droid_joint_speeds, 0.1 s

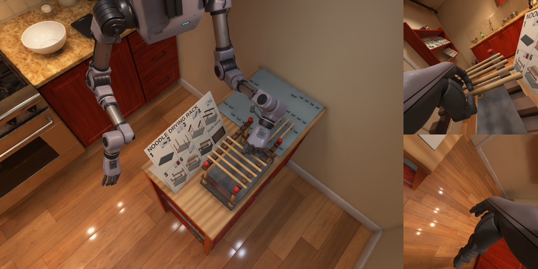R joints -17 23 97 -5 -69 0, 300 -495 46, -40 -46 -79, 91 -8 -41, 96, tips 15 -12 123, 26 105 124, 5 106 125, -16 106 122, -40 102 103. L joints 25 -5 86 43 -80 -51, 592 75 213, 11 -33 -94, -51 79 -34, 1, tips 16 -35 108, 22 -56 110, 5 -44 63, -12 -42 56, -28 -40 51. Torso joints 692. Base. Camera 933 -335 1204, -44 25 -86, 48 88 0

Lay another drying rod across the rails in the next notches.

[0.00, 0.00, 0.00, 0.00, 0.00, 0.00, 0.00, 0.000, 0.000, 0.000, 0.000, 0.000, 0.000, 0.000, 0.000, 0.000, 0.000, 0.000, 0.000, 0.000, 0.000, 0.000, 0.00, 0.00, 0.00, 0.00, 0.00, 0.00, 0.98, 0.000, 0.000, 0.000, 0.000, -0.013, 0.002, 0.000, 0.000, 0.000, 0.000, 0.000, 0.000, 0.000, 0.000, 0.000, 0.000, 0.000, 0.000, 0.00]
